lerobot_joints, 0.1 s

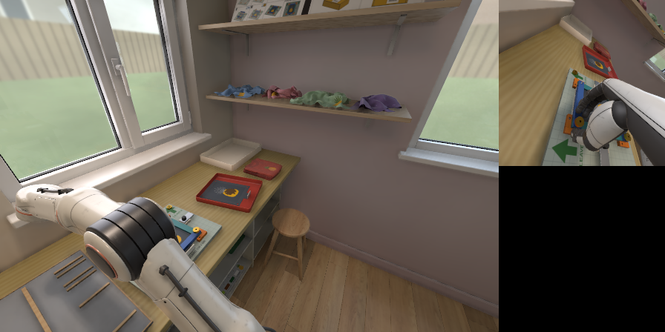R joints -21 37 70 -68 104 79, 696 97 865, -1 0 -100, 8 -100 0, 37, tips 21 37 176, 33 95 178, 9 96 178, -14 57 94, -31 56 85. Torso joints 359. Base. Camera 9 96 1452, 64 -59 -49, -68 -73 0
{"j1.pos": -20.6, "j2.pos": 36.8, "j3.pos": 70.2, "j4.pos": -68.1, "j5.pos": 104.3, "j6.pos": 79.4, "grip.pos": 27, "thumb_x.pos": 21.2, "thumb_y.pos": 37.1, "thumb_z.pos": 176.3, "index_x.pos": 33.3, "index_y.pos": 95.3, "index_z.pos": 177.8, "middle_x.pos": 9.2, "middle_y.pos": 95.7, "middle_z.pos": 178.0, "ring_x.pos": -13.9, "ring_y.pos": 56.9, "ring_z.pos": 93.7, "little_x.pos": -30.7, "little_y.pos": 55.8, "little_z.pos": 84.6, "t1.pos": 359.3, "forward.pos": 0.0, "left.pos": 0.0, "turn_left.pos": 0.0}

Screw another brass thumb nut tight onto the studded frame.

{"j1.pos": -20.4, "j2.pos": 28.3, "j3.pos": 83.2, "j4.pos": -63.6, "j5.pos": 83.5, "j6.pos": 75.2, "grip.pos": 27, "thumb_x.pos": 21.4, "thumb_y.pos": 37.1, "thumb_z.pos": 176.4, "index_x.pos": 33.3, "index_y.pos": 95.6, "index_z.pos": 177.6, "middle_x.pos": 9.2, "middle_y.pos": 96.3, "middle_z.pos": 177.8, "ring_x.pos": -13.9, "ring_y.pos": 57.3, "ring_z.pos": 93.6, "little_x.pos": -30.4, "little_y.pos": 55.8, "little_z.pos": 84.8, "t1.pos": 359.2, "forward.pos": -0.1, "left.pos": 0.1, "turn_left.pos": 0.0}
